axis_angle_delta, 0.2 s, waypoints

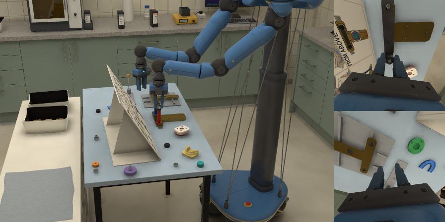R 600 -308 106, 0 0 -100, 94 34 0, 33. L 623 -7 115, 0 1 -100, -89 45 0, 24. Base. Camera 1485 1910 1065, -39 -82 -42, -90 43 0

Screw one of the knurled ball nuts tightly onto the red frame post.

right position: 0.0 0.0 0.0
left position: 0.0 -0.1 0.0; rotation: 0.00 0.00 -1.00 29.1; gripper: 0.0
base: 0.0 0.0 0.0
